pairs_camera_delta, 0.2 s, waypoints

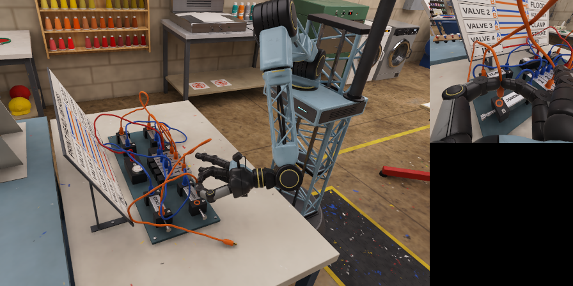R -56 127 936, -99 11 12, 5 -53 84, 0, tips 0 -14 159, 30 110 168, 0 9 160, -30 110 168. Base. Camera 746, 8 -84 -54

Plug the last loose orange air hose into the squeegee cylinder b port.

position x=+0 y=+9 z=+6 rotation rx=+0.0 ry=-0.1 rz=-0.1 thumb thumb_x=+0 thumb_y=+5 thumb_z=-3 index index_x=+0 index_y=+1 index_z=+0 middle middle_x=+0 middle_y=-6 middle_z=-3 ring ring_x=+0 ring_y=+0 ring_z=+0 | base forward=+0 left=+0 turn_left=+0.0
